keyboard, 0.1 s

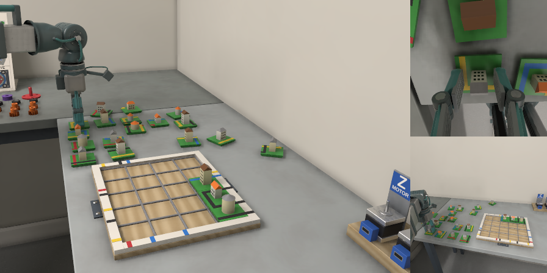R -351 378 1043, 0 100 0, 37 0 -93, 36. Base. Camera 404, 1 38 93, 100 -2 0

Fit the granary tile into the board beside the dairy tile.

> x36
